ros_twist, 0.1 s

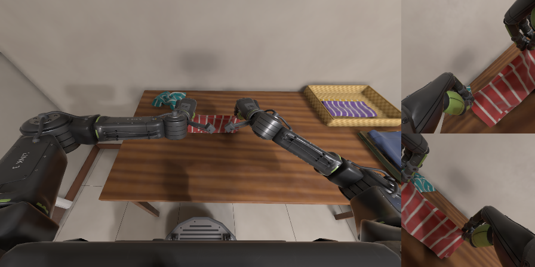R 550 -163 908, 45 -1 -89, 88 14 44, 0, tips 16 39 125, 23 51 126, 4 50 125, -13 47 122, -28 49 109. L 547 38 910, 45 -1 -89, -88 17 -45, 0, tips 12 -40 124, 20 -46 124, 4 -50 127, -13 -47 121, -28 -49 109. Base. Head 0 52. Camera 98 -1 1354, 62 0 -79, 0 -100 0

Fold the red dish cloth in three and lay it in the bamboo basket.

right_twist: {linear: {x: -0.096, y: -0.006, z: -0.095}, angular: {x: 0.01, y: -0.07, z: -0.03}}
right_gripper: {position: 0.000}
right_thumb: {thumb_x: 0.000, thumb_y: 0.000, thumb_z: 0.000}
right_index: {index_x: 0.000, index_y: 0.000, index_z: 0.000}
right_middle: {middle_x: 0.000, middle_y: 0.000, middle_z: 0.000}
right_ring: {ring_x: 0.000, ring_y: 0.000, ring_z: 0.000}
right_little: {little_x: 0.000, little_y: 0.000, little_z: 0.000}
left_twist: {linear: {x: -0.102, y: 0.002, z: -0.094}, angular: {x: 0.00, y: 0.00, z: 0.00}}
left_gripper: {position: 0.000}
left_thumb: {thumb_x: 0.000, thumb_y: 0.000, thumb_z: 0.000}
left_index: {index_x: 0.000, index_y: 0.000, index_z: 0.000}
left_middle: {middle_x: 0.000, middle_y: 0.000, middle_z: 0.000}
left_ring: {ring_x: 0.000, ring_y: 0.000, ring_z: 0.000}
left_little: {little_x: 0.000, little_y: 0.000, little_z: 0.000}
cmd_vel: {linear: {x: 0.000, y: 0.000}, angular: {z: 0.00}}
head: {pan: 0.00, tilt: 0.00}
